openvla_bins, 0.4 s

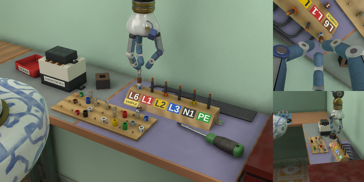R 17 -77 996, -1 88 48, -96 -14 24, 16, tips 0 -16 146, 14 8 146, -14 8 146. Base. Camera 1243, 1 -88 -48

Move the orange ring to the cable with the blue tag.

170 151 111 128 128 128 34 128 128 128 128 128 128 128 128 128 128 128 128
